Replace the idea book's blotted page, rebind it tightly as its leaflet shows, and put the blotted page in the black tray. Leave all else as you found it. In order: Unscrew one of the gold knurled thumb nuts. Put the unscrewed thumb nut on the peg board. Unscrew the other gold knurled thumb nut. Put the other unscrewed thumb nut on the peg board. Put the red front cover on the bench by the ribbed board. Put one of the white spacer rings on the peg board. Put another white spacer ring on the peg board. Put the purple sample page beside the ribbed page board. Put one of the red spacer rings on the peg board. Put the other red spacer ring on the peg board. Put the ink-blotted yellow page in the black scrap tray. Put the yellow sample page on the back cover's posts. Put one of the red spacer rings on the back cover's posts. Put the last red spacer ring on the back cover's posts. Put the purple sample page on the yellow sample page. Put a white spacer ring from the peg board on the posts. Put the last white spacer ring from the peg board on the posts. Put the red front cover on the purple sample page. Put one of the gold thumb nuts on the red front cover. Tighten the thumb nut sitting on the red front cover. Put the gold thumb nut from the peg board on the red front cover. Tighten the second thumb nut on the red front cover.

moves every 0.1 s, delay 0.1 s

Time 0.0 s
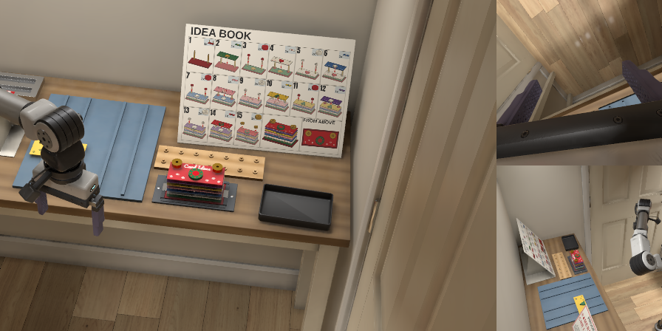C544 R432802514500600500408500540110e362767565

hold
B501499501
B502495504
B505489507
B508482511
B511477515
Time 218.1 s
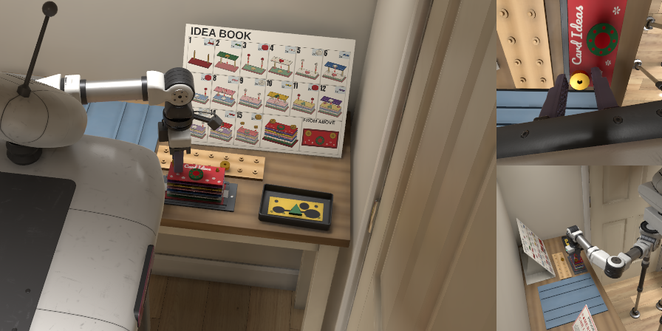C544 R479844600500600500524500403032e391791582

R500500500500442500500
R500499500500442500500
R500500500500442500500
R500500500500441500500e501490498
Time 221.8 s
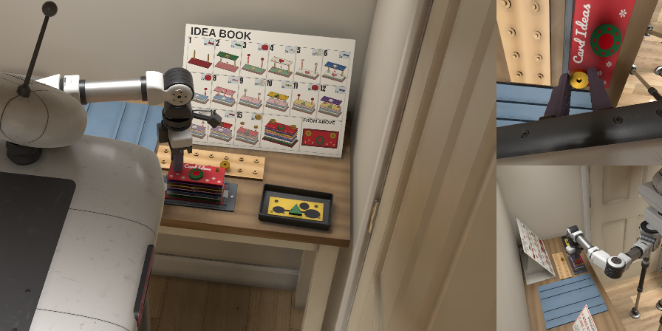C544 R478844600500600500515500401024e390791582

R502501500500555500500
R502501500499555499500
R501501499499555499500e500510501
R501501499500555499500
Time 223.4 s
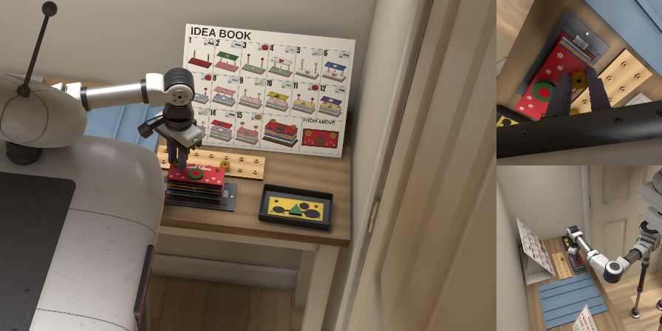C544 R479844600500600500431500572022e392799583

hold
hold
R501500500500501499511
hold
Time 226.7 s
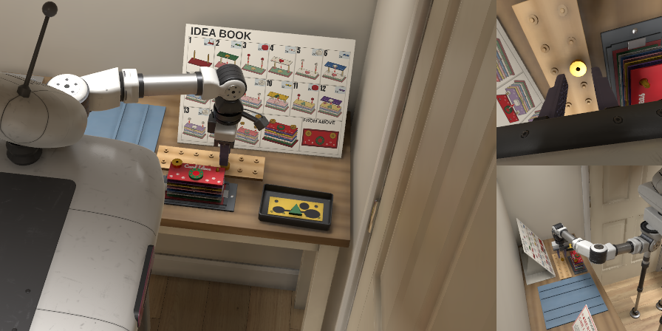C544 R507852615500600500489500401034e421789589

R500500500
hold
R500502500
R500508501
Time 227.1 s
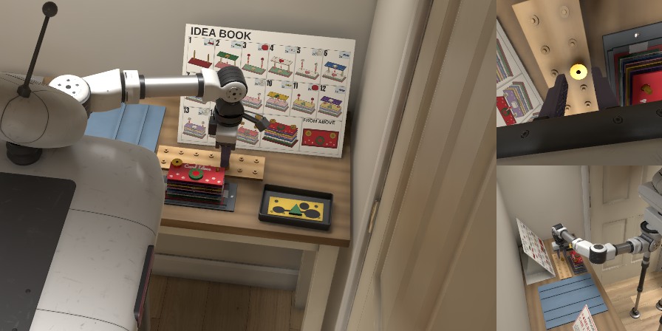C544 R507852615500600500490500400034e421790589

R500515501
R500516500
R500512500
R500506500
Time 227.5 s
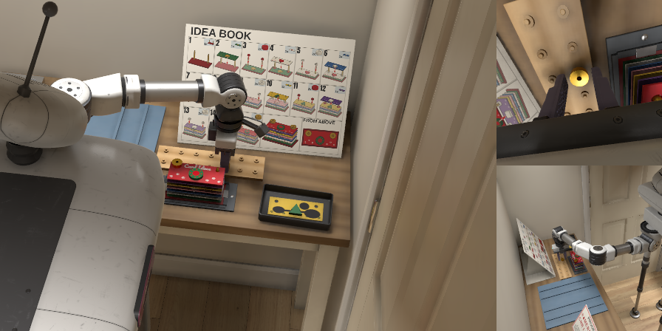C544 R507858616500600500490500400034e421792589

hold
hold
R500500500500500500476
hold
hold
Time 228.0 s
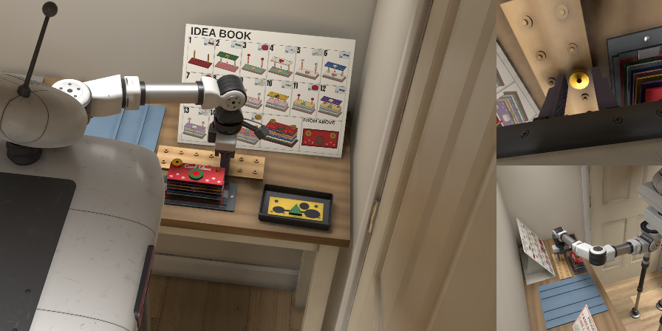C544 R507859616500600500490500400033e421793590

hold
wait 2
R500492500
R500483499
R499474497
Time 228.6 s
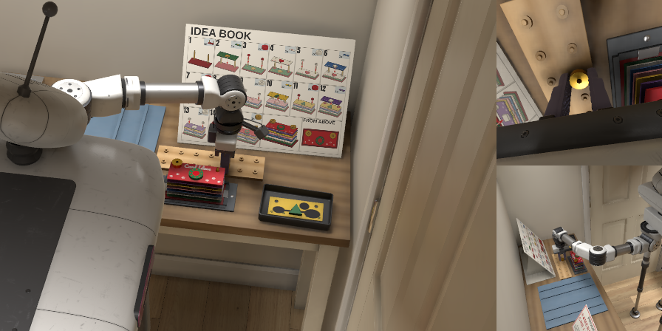C544 R507858616500600500490500400024e421792590

R498470492500499500500
R495466484e491485497
R493465476500498500500
R492467471500498500500
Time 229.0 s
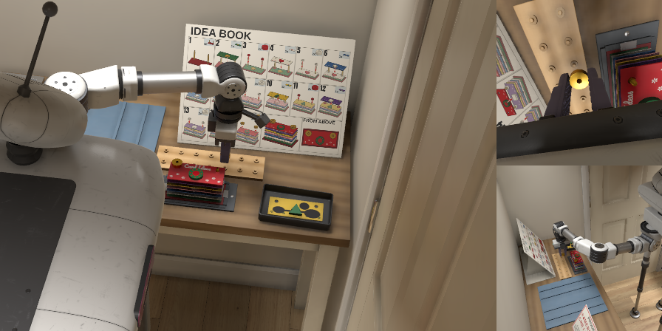C544 R506846612500600500491500400024e419786588

R491472470499498500500
R492481473499498500500
R494490479
R497496488
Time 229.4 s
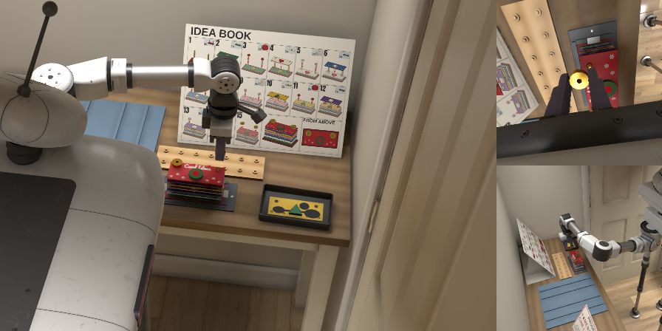C544 R503835601500600500494500400024e414780586

R499499495
hold
hold
R500512501
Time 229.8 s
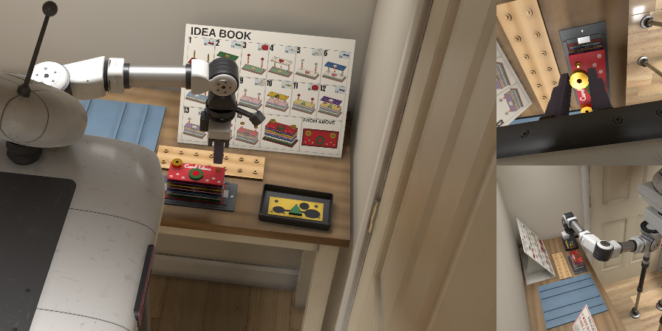C544 R502834597500600500494500400024e413779586

R500523502
R500525501
R500518501
R500510500
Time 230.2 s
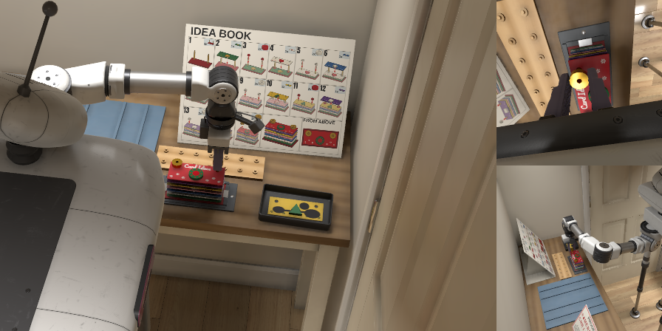C544 R502841598500600500494500400024e413782587

hold
hold
R500501500500521500500
R500501500500543500500
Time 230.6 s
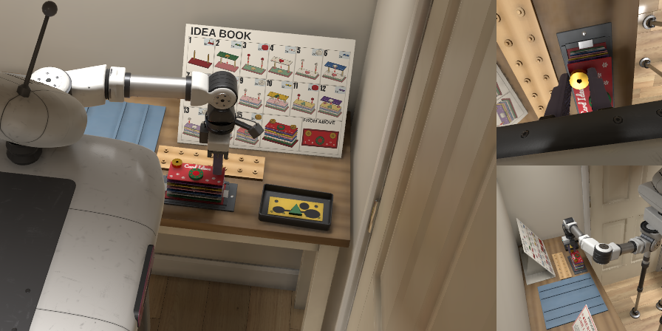C544 R502843598500600500494500400024e413783587

R500501500500555500500
R500501500500556500500
R500501500500556500500
R500501500500557500500
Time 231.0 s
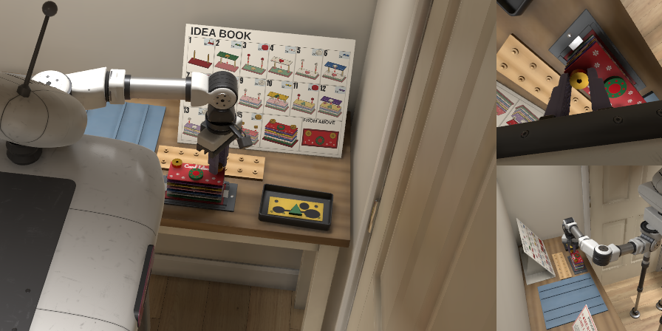C544 R502843598500600500433500425024e413787588

R500501500500557500500
R500501500500556500500
R500501500500556500500
R500501500500556500500
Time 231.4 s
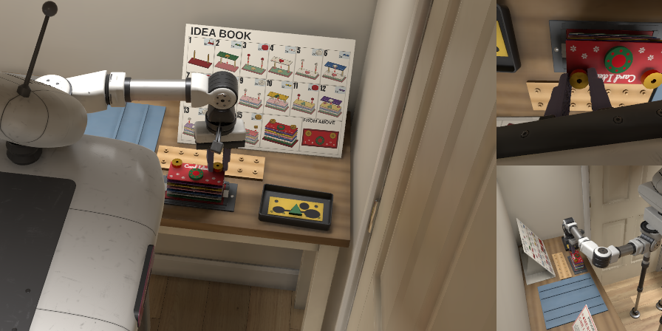C544 R502843598500600500400500495024e413790588

R500501500500557500500
R500501500500557500500
R500501500500556500500
R500501500500553500510
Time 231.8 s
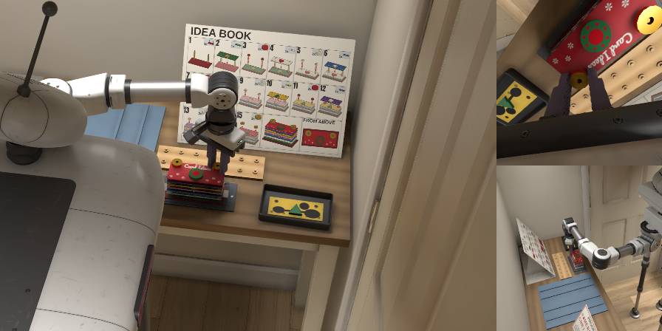C544 R502843598500600500426500567024e413792589

R500501500500535500509
hold
hold
hold
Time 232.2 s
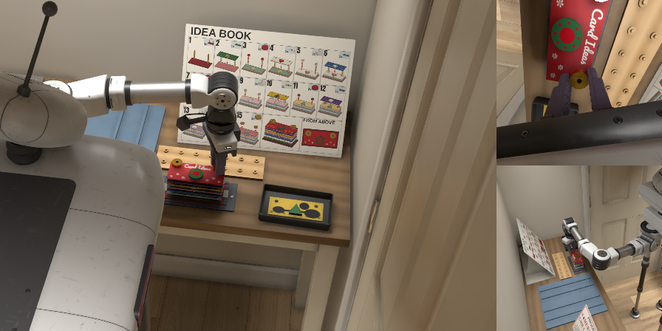C544 R502843598500600500468500595024e413794589

hold
hold
hold
R500500500500477500500
R500500500500455500500e501500500
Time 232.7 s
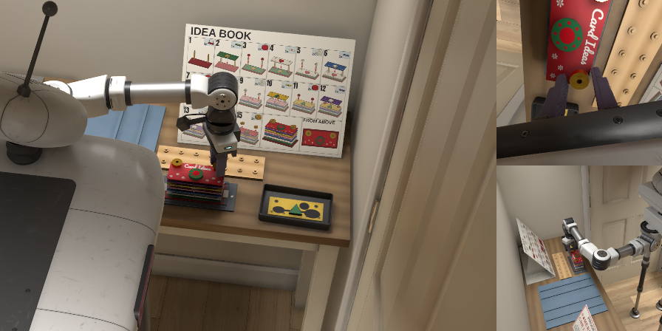C544 R502843598500600500466500594033e413794589

R500500500500443500500
R500500500500442500500
R500500500500441500500
R500500500500442500500
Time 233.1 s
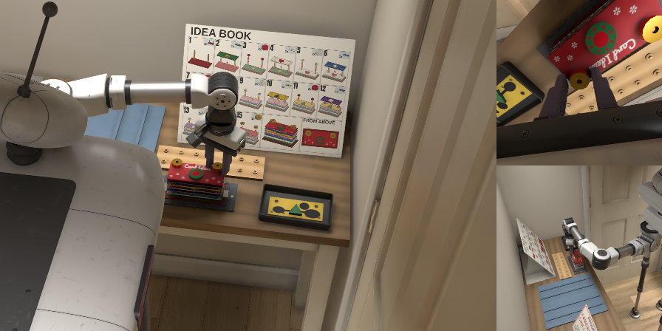C544 R502843598500600500409500542033e413793589

R500500500500442500500
R500500500500442500500
R500500500500441500500
R500499500500442500500
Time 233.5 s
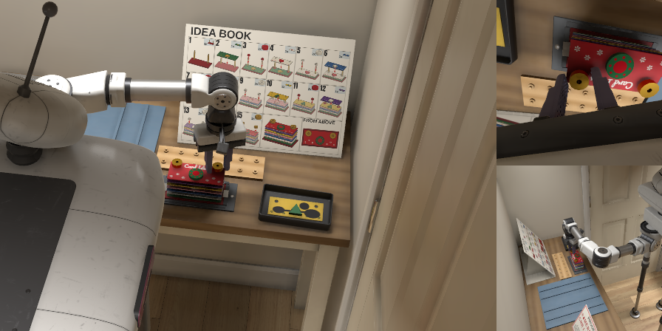C544 R502843598500600500408500462033e413789588

R500499500500442500500
R500500500500442500500
R500500501501441500500
R500500500500442500500
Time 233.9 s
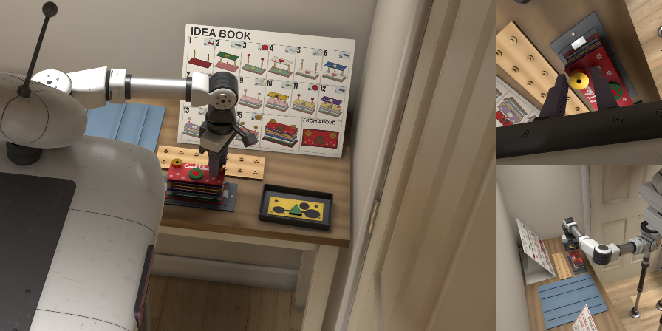C544 R502843598500600500465500406033e413785587

R500500500500442500500
R500500500500442500500
R501499500500442500500e500491498
R501500500500442499500
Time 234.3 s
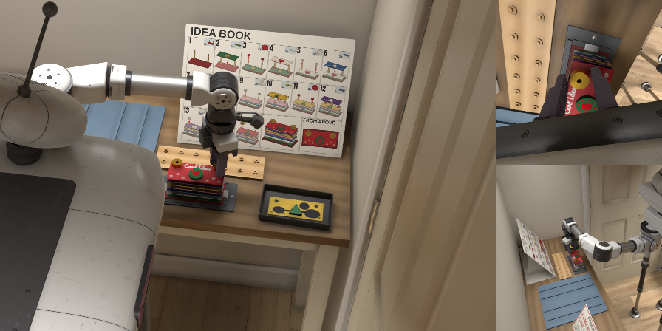C544 R502843598500600500545500411033e413781586

R500500500500441500500
R500500500500441500500
R500499500500442500500
R500500500500442500500e501491497
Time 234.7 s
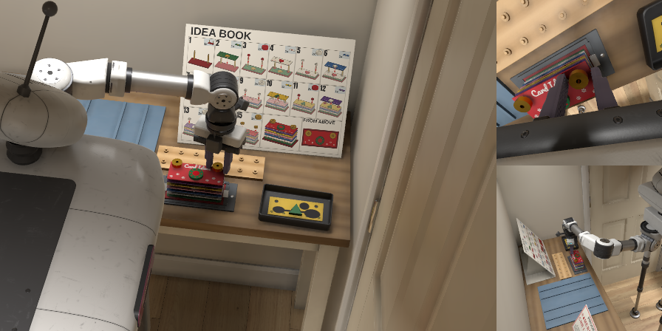C544 R503843598500600500596500473033e414776585

R500500500500442500500e500501500
R500500500500442500500
R500500500500442500500e501494498
R500500500500442500500e500500500
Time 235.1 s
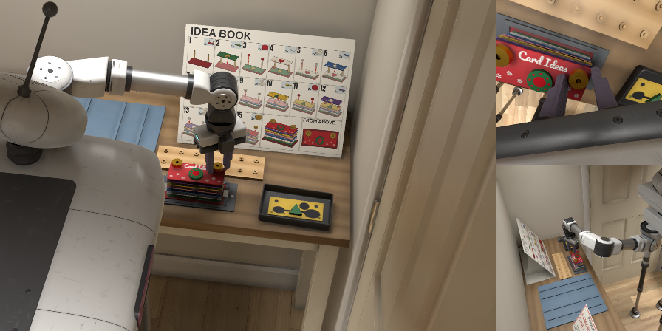C544 R502843598500600500586500552033e414774585

R500500500500442500500e500503501
R500500500500445500500
R500500500500464500500
hold
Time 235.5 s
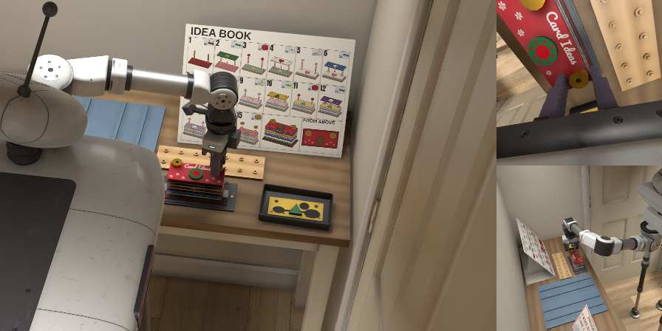C544 R503843598500600500525500597033e414773584

hold
R500500500500500500477
R500499500
hold
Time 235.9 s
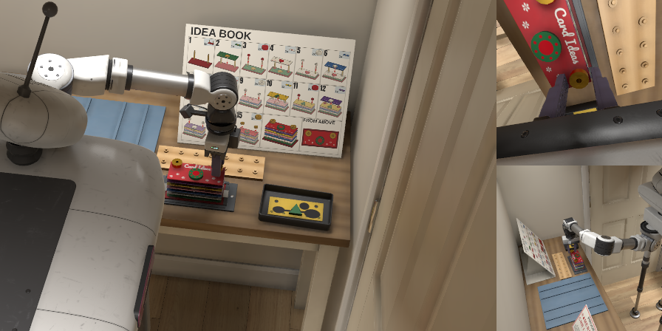C544 R502843598500600500519500598033e414772584

hold
hold
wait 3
R500500500500523500500
R500500500500546500500
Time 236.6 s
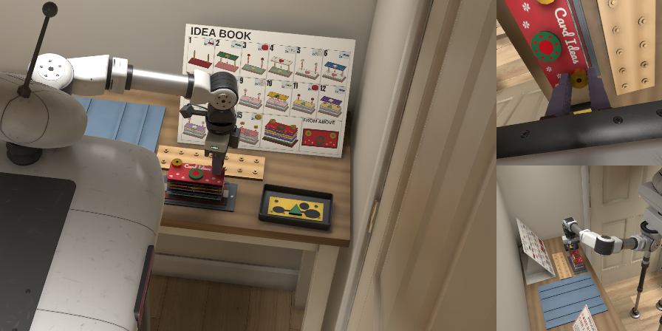C544 R502843598500600500520500598022e414772584

R500500500500557500500
R500500500500558500500e498517505
R500500500500558500500
R500501500500558500500
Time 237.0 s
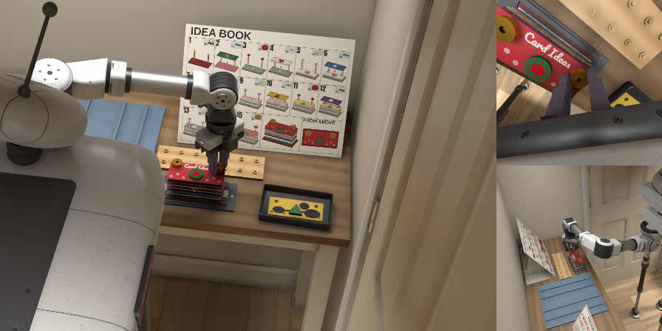C544 R502843598500600500579500562022e413777585

R500501500500558500500
R500501500500559500500
R500501500500559500500
R500501500500558500500
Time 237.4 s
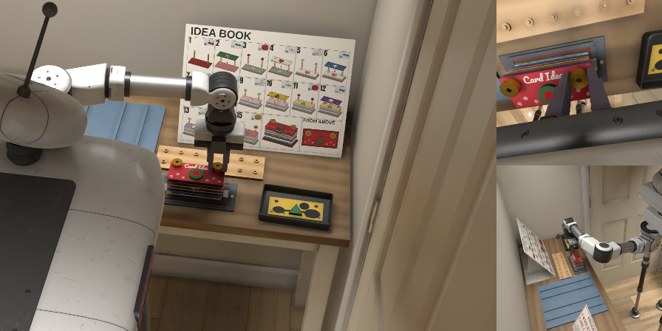C544 R502843598500600500599500484022e413783587

R500501500500558500500
R501501500500558500500
R501501500500558500500
R501501500500559500500
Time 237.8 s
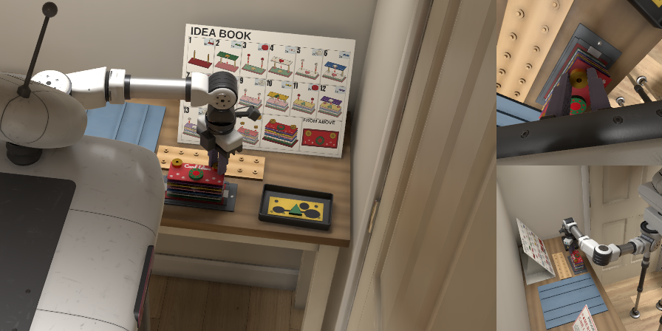C544 R502843598500600500556500417022e413786588

R501501500500559499500
R501501500500558499500
R501501499500558500500
R501501499500559500500
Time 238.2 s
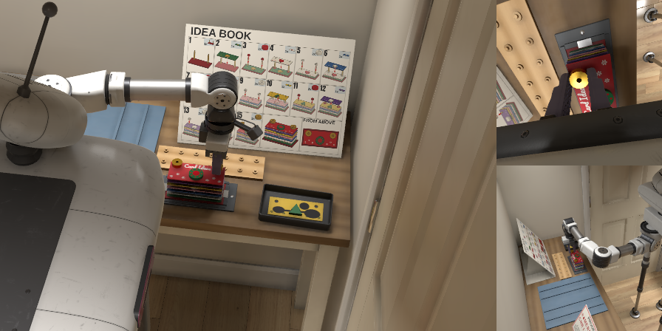C544 R502843598500600500477500403022e413790588

R501501499500559500500e501512502
R501501499500558499500
R501501499499558500500
R500501499499559500500
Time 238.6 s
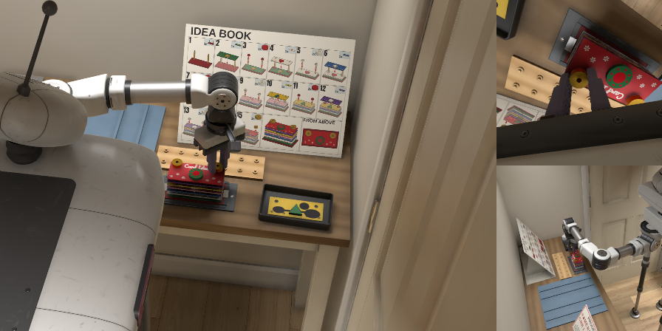C544 R502843598500600500413500451022e413793589

R500501499500559500500
R500501499500558500500
R500501499499558500500
R500501499499558500500
